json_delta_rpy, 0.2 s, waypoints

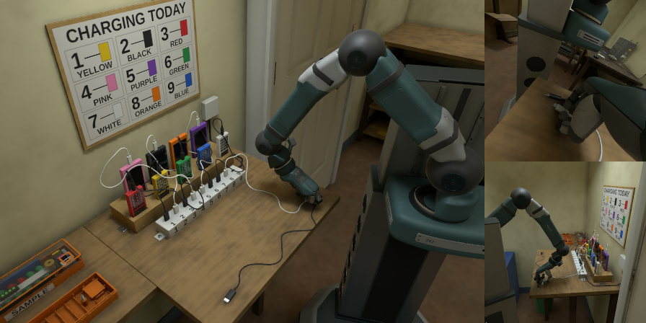R -50 -310 0, -23 16 -96, 57 82 0, 0, tips 17 35 106, 19 56 108, 7 45 63. Base. Camera 800 -338 749, -79 -17 -59, -21 98 0

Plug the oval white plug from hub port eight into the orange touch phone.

{"arm": {"position": {"x": 0.0, "y": -0.1, "z": 21.9}, "rotation": {"roll": 0.0, "pitch": 0.0, "yaw": -0.1}, "thumb": {"thumb_x": 1.0, "thumb_y": 3.0, "thumb_z": -1.0}, "index": {"index_x": 1.0, "index_y": -4.0, "index_z": -2.0}, "middle": {"middle_x": 0.0, "middle_y": -0.2, "middle_z": 0.1}}}
